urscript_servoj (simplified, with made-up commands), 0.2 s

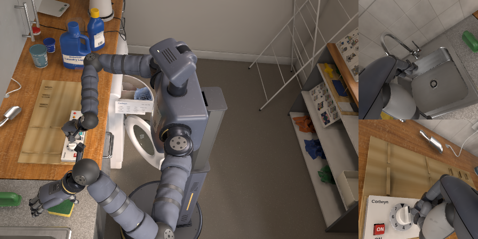R joints 78 25 -99 112 44 -103 124, 487 -91 86, 0 0 -100, 81 -59 0, 0, tips 21 44 80, 18 48 125, 6 44 74, -10 40 66, -23 39 60. L joints 81 72 -42 108 79 -98 29, 489 389 402, 0 0 -100, -100 0 0, 96, tips 15 12 123, 21 -106 124, 4 -106 125, -13 -107 122, -28 -104 102. Torso joints 825. Base. Camera 323 920 1431, -21 -62 -76, -98 17 13
right: servoj([1.3536, 0.4385, -1.7292, 1.9572, 0.7608, -1.7963, 2.1704])
right: rq_move(255)
right: set_thumb([0.021, 0.044, 0.080])
right: set_index([0.018, 0.048, 0.125])
right: set_middle([0.006, 0.044, 0.074])
right: set_ring([-0.010, 0.040, 0.066])
right: set_little([-0.023, 0.039, 0.060])
left: servoj([1.4178, 1.2595, -0.7256, 1.8790, 1.3794, -1.7049, 0.5091])
left: rq_move(0)
left: set_thumb([0.015, 0.012, 0.123])
left: set_index([0.021, -0.106, 0.124])
left: set_middle([0.004, -0.106, 0.125])
left: set_ring([-0.013, -0.107, 0.122])
left: set_little([-0.028, -0.104, 0.102])
set_torso([0.825])
set_base([0.000, 0.000, 0.0000])

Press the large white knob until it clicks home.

right: servoj([1.3333, 0.4338, -1.7421, 1.9450, 0.7387, -1.7803, 2.1777])
right: set_index([0.017, 0.049, 0.125])
left: servoj([1.4177, 1.2586, -0.7258, 1.8805, 1.3792, -1.7050, 0.5112])
set_base([0.000, 0.000, -0.0002])
